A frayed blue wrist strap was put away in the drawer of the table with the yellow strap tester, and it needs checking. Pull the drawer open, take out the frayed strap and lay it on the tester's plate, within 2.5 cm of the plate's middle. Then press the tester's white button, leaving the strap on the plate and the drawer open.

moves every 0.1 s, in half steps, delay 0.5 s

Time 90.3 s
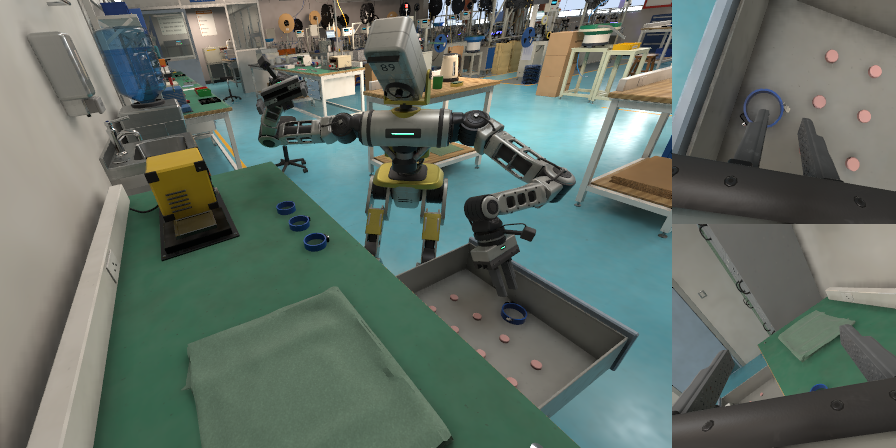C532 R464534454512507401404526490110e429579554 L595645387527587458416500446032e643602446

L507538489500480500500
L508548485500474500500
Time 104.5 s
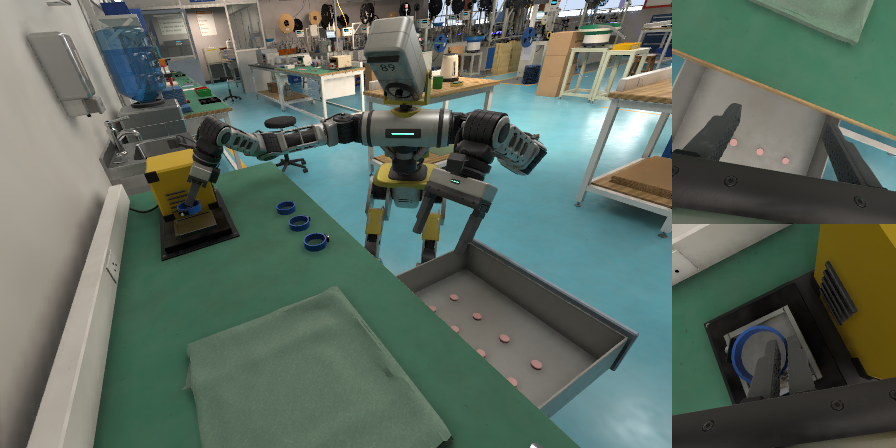C532 R390593440446583487476500597009e434578511 L541589369460587470440500580085e609573432

R500522500
hold
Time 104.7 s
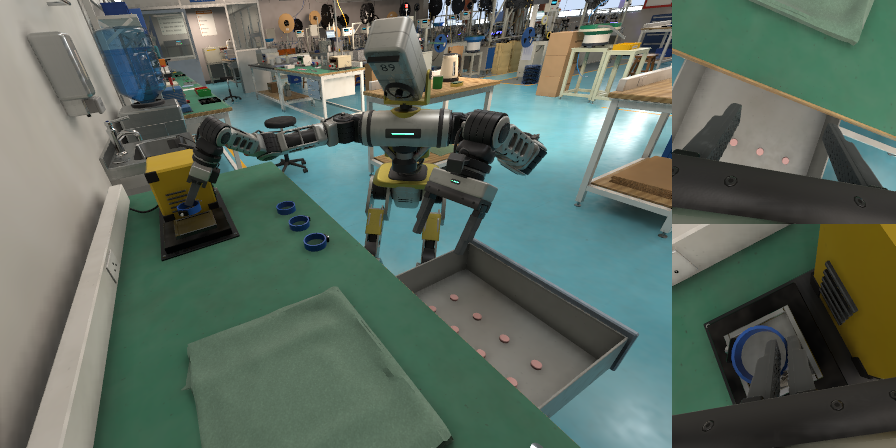C532 R390593440446583487476500597009e434579511 L541589369460587470440500580085e609573432

hold
hold
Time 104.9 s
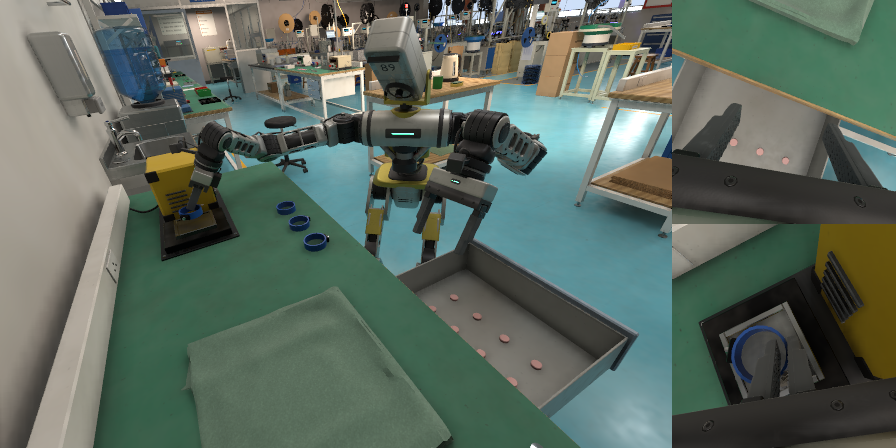C532 R389599440445583487476500597009e433581513 L541589369460587470440500580085e609573432

hold
R506482501
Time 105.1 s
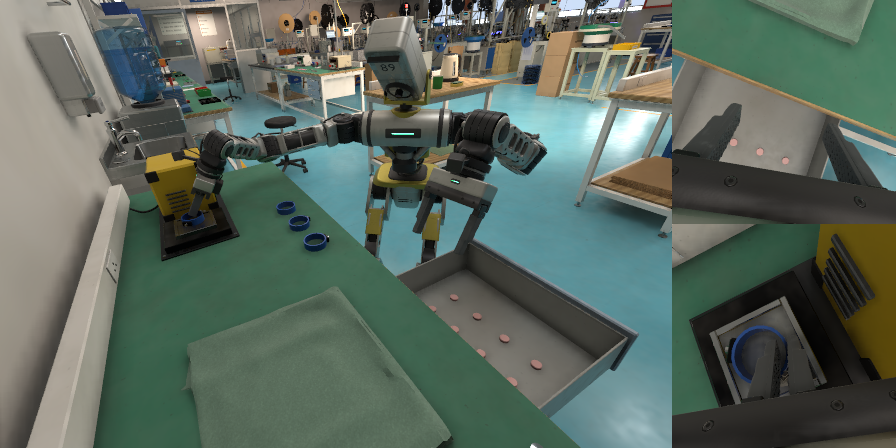C532 R390603440445583487476500597027e433582514 L541589369460587470440500580085e609573432

R517464504500498500500
R539460510498496502500
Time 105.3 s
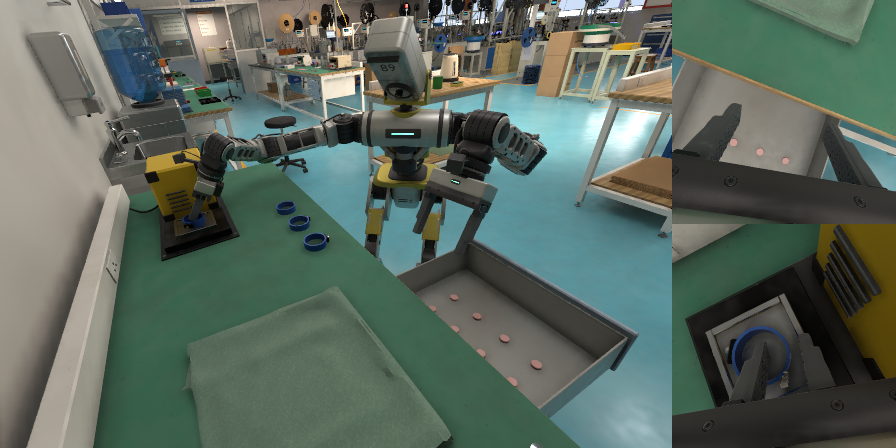C532 R389603440445583487476500597031e433582514 L541589369460587470440500580085e609573432

R558472518498492504500
R564494535500488504500
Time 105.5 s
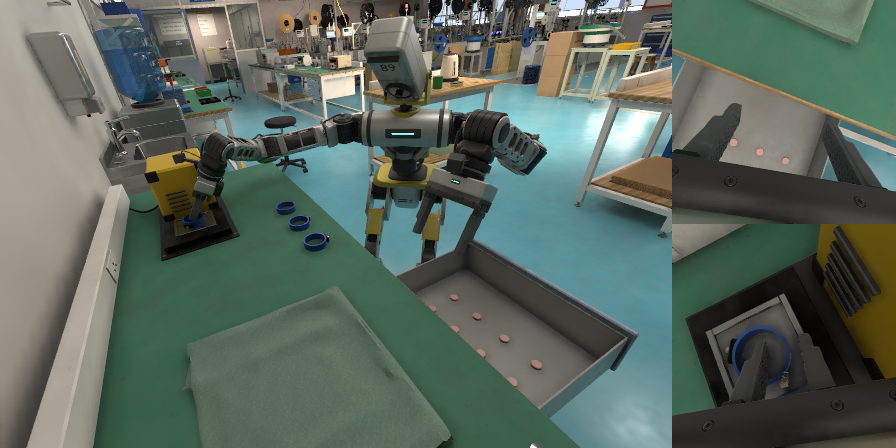C532 R389603440445583487476500597031e433582514 L541589369460587470440500580085e609573432

R563514555502484504484
R550518573502482504500
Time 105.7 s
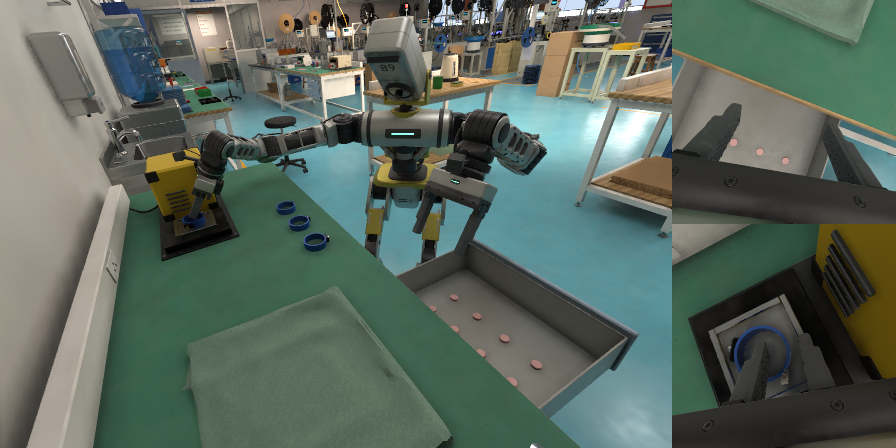C532 R391599440446583486476500597031e433581513 L541589369460587470440500580085e609573432

R534514585500482504480
R506514590498486504500
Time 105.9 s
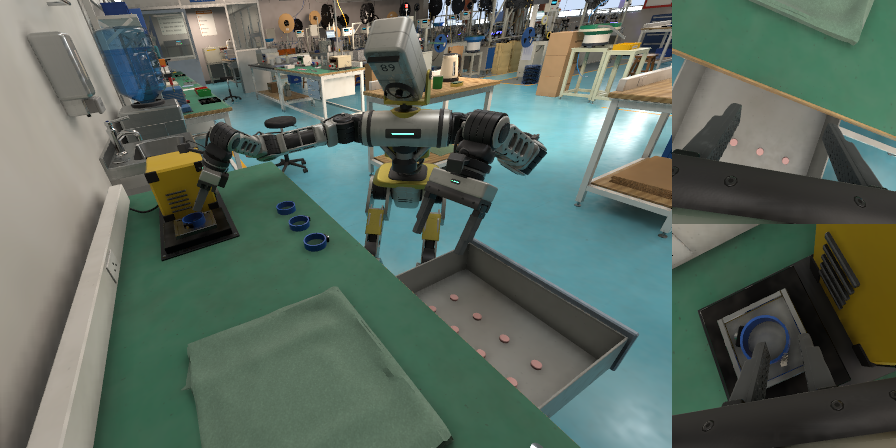C532 R398596442444582484473500596031e432581516 L541589369460587470440500580085e609573432

R484516590497490506500
R474516587495492507500
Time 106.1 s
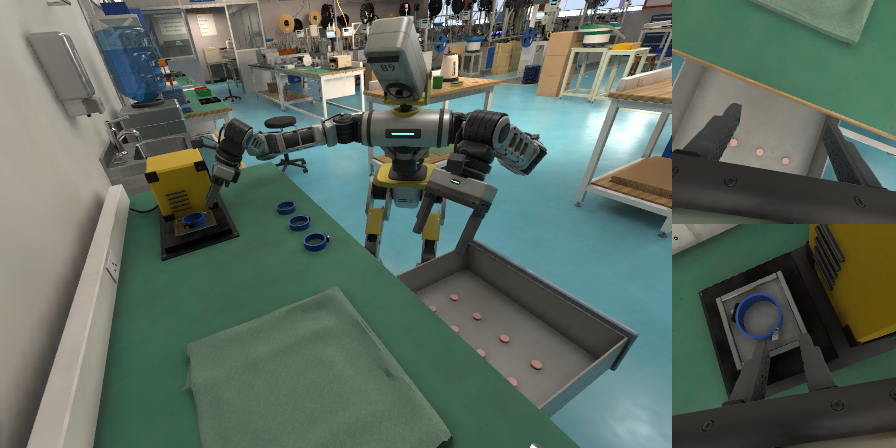C532 R405597448444581481467499594019e430582524 L541589369460587470440500580085e609573432

R469512578493492507500
R465508546
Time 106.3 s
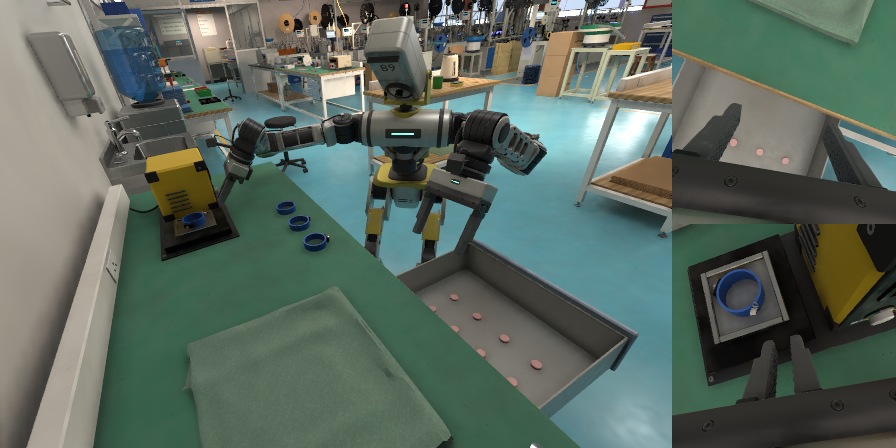C532 R409598457444579477461498592000e428582535 L541589369460587470440500580085e609573432

R463504512498498502500
R467504494
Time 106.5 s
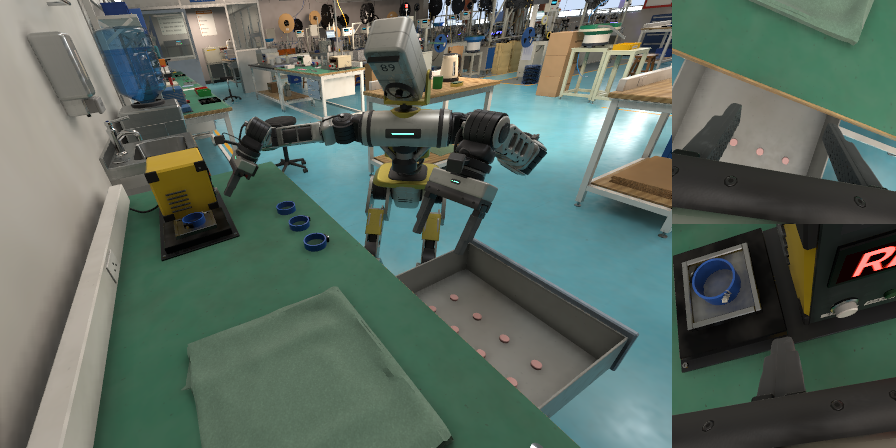C532 R407600467442577474457498590000e428579549 L541589369460587470440500580085e609573432

R473500491 L500500500
R485500492
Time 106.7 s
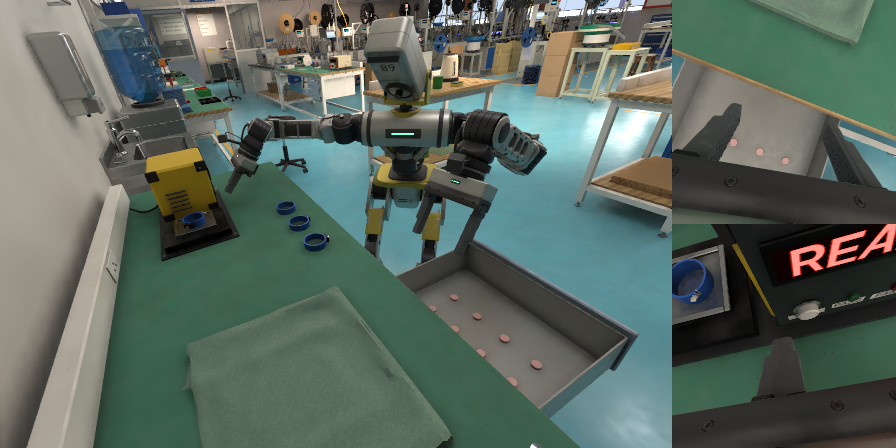C532 R404601476441575470455500589000e432573563 L541589369460587470440500580085e609573432

hold
hold
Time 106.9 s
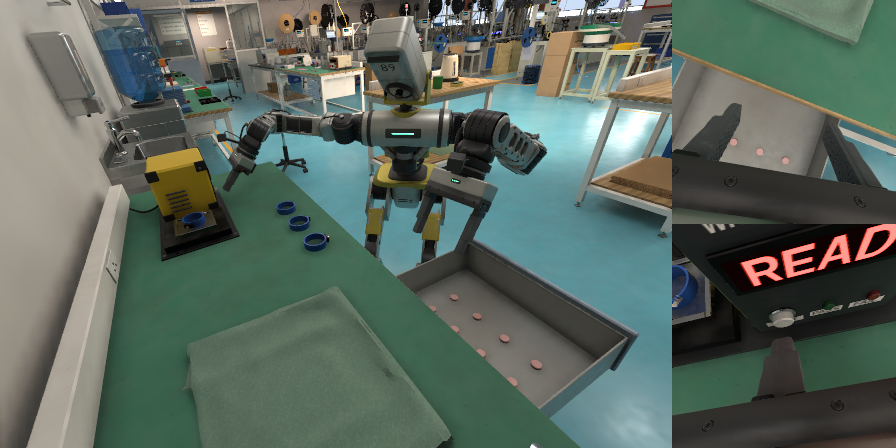C532 R400602477441574469454500589000e433571566 L541589369460587470440500580085e609573432

hold
hold
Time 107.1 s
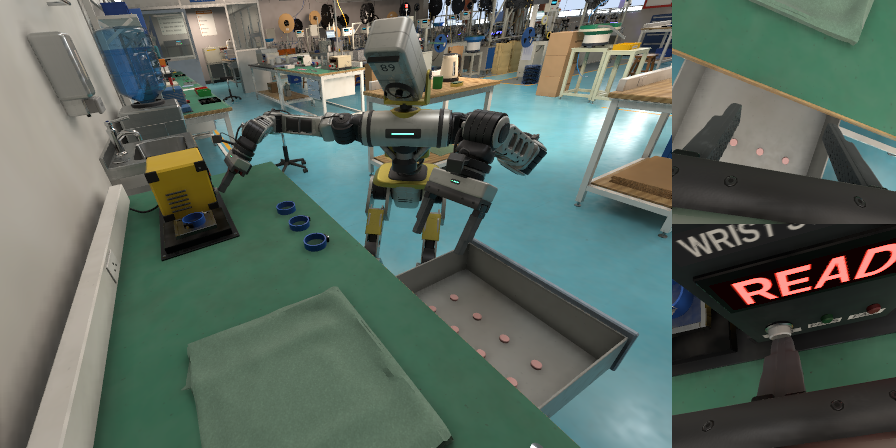C532 R397602477441574469454500589000e432572565 L541589369460587470440500580085e609573432

hold
hold
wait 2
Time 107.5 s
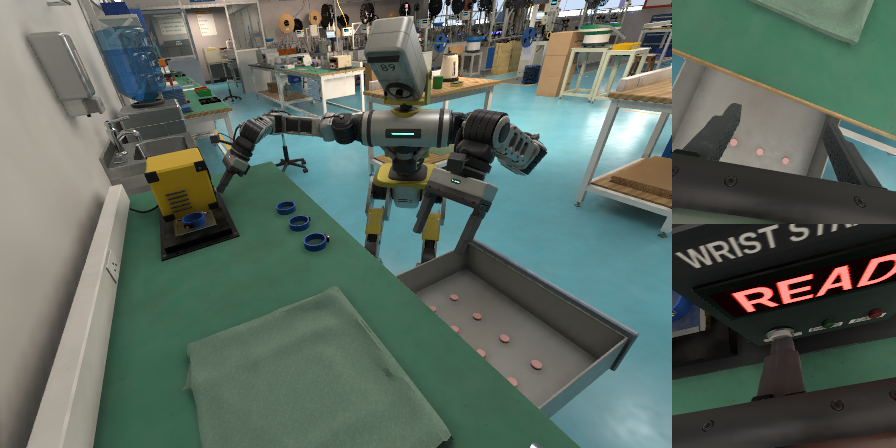C532 R397602477441575469454500589000e432572565 L541589369460586470440500580085e609573432

hold
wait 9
R515498506
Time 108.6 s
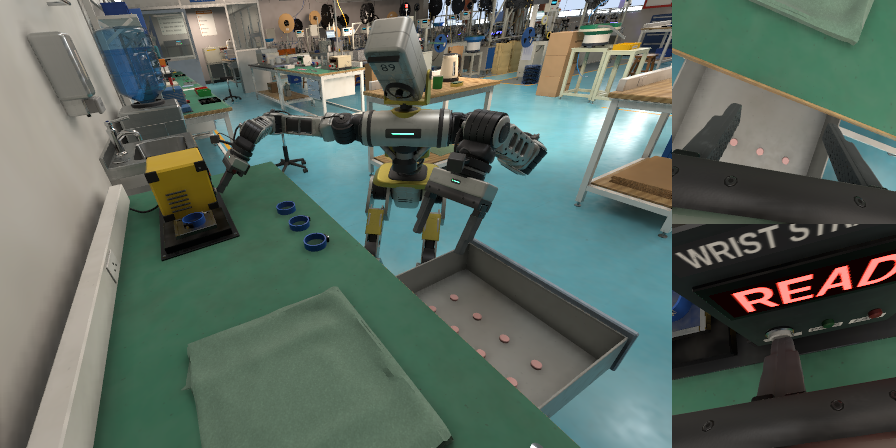C532 R397602477441575469454500589000e432572565 L541589369460586470440500580085e609573432

R538492518498500502540
R558468530500500500540
R562444535500500500540e509498523
R554444530500500500540e505502511
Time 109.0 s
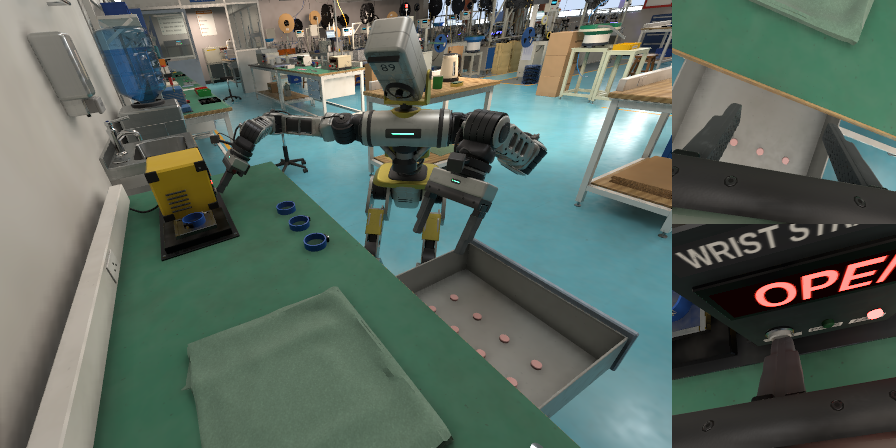C532 R397602477441575469454500589000e432572565 L541589369460586470440500580085e609573432

R538458520502500500535
R521478510
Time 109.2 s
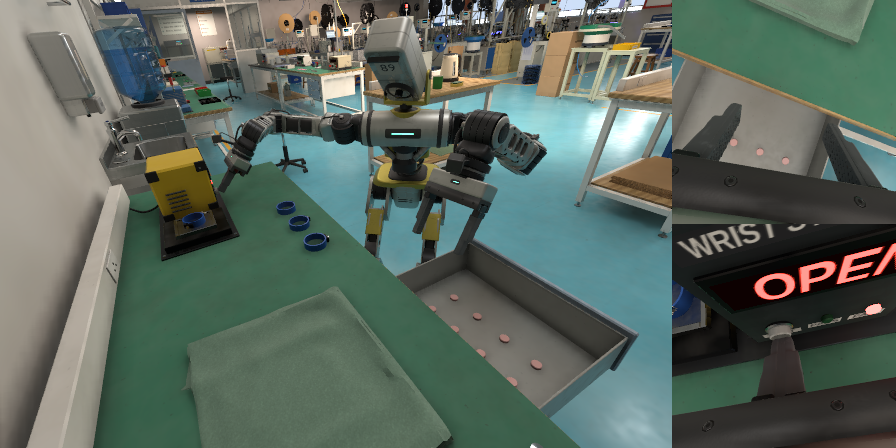C532 R401601478440574469454500589009e433570567 L541589369460587470440500580085e609573432

hold
hold
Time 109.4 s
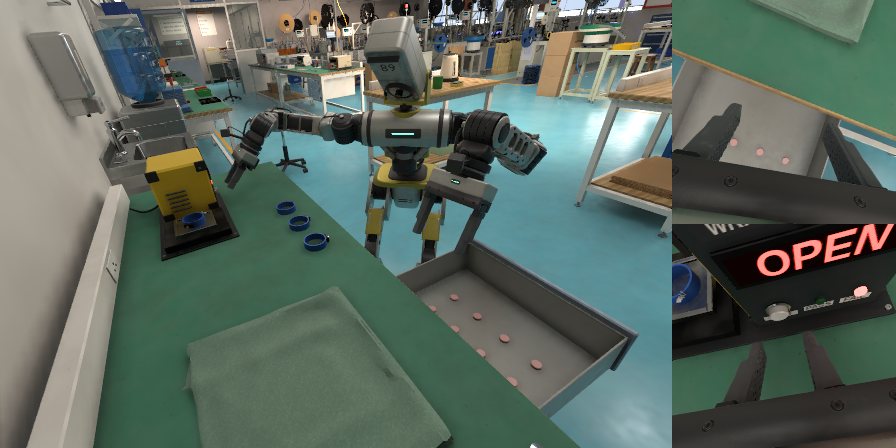C532 R408595482440574469454500589049e434570570 L541589369460587470440500580085e609573432

hold
hold
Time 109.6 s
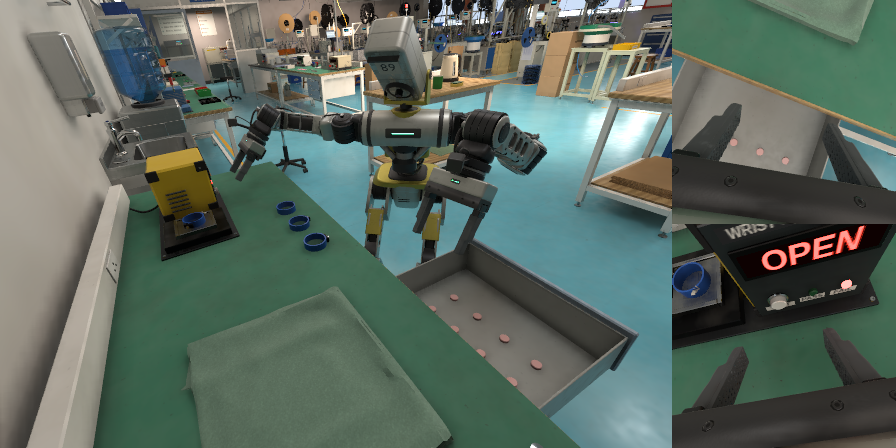C532 R412590485440574469454500589084e434570570 L541589369460587470440500580085e609573432

hold
hold
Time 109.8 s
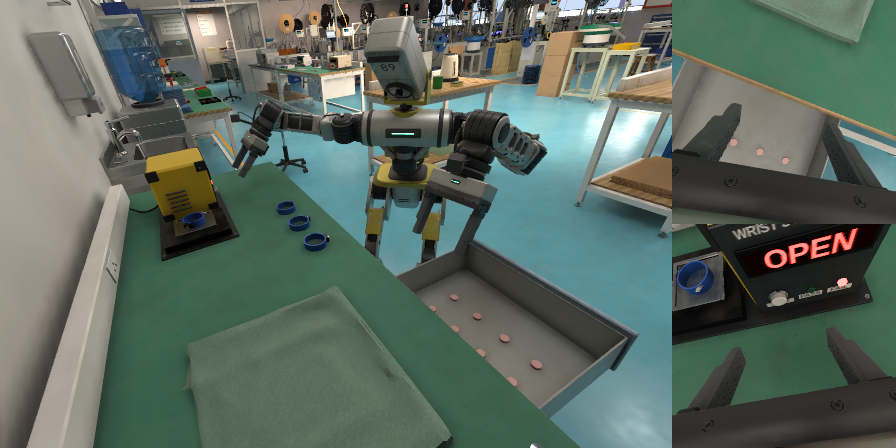C532 R413589485440574469454499589084e434570570 L541589369460587470440500580085e609573432

hold
hold
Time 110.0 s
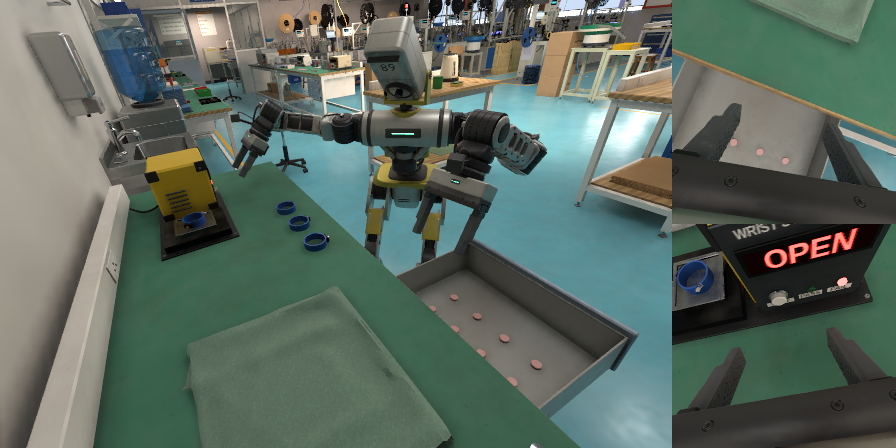C532 R413589485440574469454499589084e434570570 L541589369460587470440500580085e609573432

hold
hold
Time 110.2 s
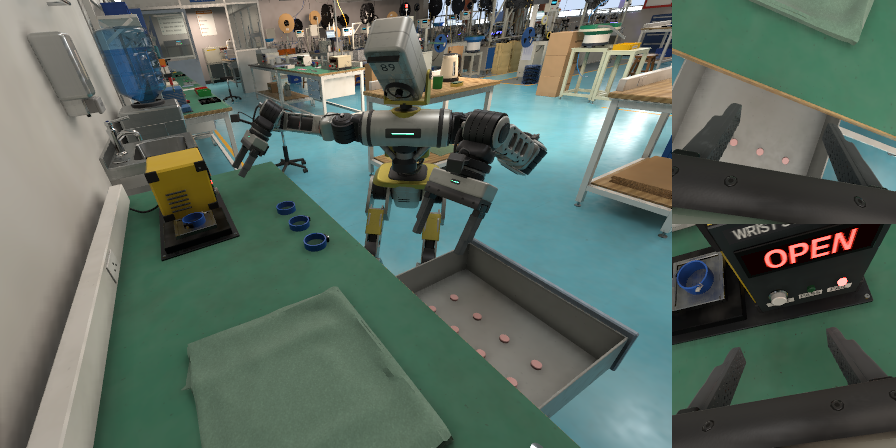C532 R413589485440574469454499589084e434570570 L541589369460587470440500580085e609573432

hold
hold
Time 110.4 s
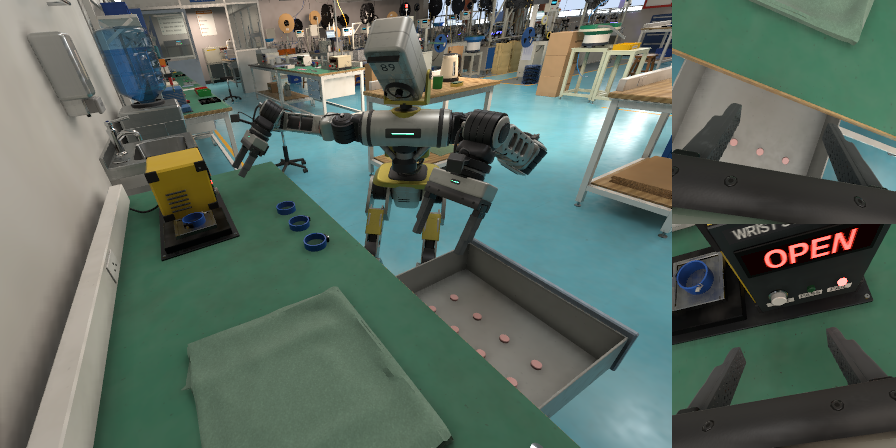C532 R413589485440574469454499589084e434570570 L541589369460587470440500580085e609573432

hold
hold
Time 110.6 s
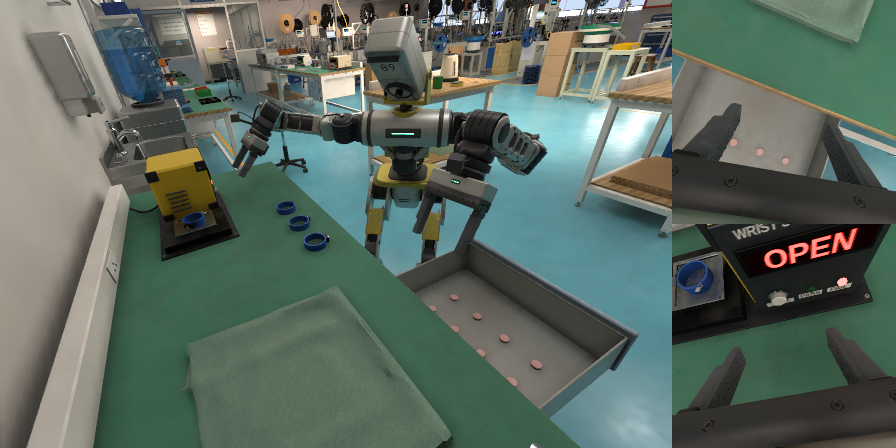C532 R413589485440574469454499589084e434570570 L541589369460587470440500580085e609573432

done
